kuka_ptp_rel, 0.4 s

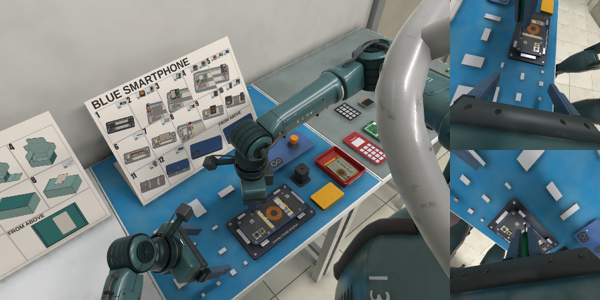R joints 76 40 -94 112 -105 83 -151, 397 -136 883, 0 -1 -100, 70 -71 1, 12. L joints 46 31 -63 97 85 -69 -55, 403 9 867, -16 -62 -76, -97 26 0, 100. Torso joints 424. Base. Camera 151 191 1525, 46 -48 -75, -77 -64 -7

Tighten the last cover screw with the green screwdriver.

R: PTP_REL {A1 0.65, A2 0.05, A3 0.50, A4 0.53, A5 0.73, A6 0.75, A7 0.27}
R: GRIP(0.0)
L: PTP_REL {A1 -0.01, A2 0.05, A3 0.00, A4 0.12, A5 -0.03, A6 0.02, A7 0.06}
